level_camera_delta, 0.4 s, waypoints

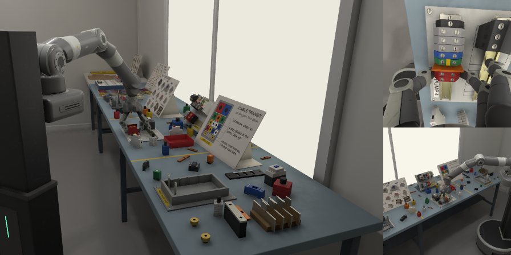R -326 570 1815, 0 100 1, 93 0 37, 49, tips 0 -37 175, 30 95 176, 0 35 177, -30 95 176. Base. Camera 608, 1 29 96, 100 -3 0

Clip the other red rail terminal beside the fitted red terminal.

R500498500499500500485t500527492i500500500m500459485r500500500 B500500500
